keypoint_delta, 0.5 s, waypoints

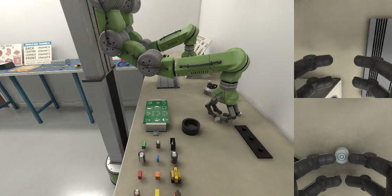R 295 403 468, -1 100 0, -59 0 81, 16, tips 18 -17 130, 18 15 130, -18 10 128, -18 -10 128. L 252 338 873, 0 100 0, -99 0 12, 29, tips 18 23 131, 18 -22 131, -18 -23 131, -18 22 130. Base. Camera 413, -4 51 86, 100 8 0

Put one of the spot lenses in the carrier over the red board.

R500487502492500512510500487t500506498i500490496m500497499r500503499 L500500500495500501504500500t500500500i500500500m500500500r500500500 B500500500
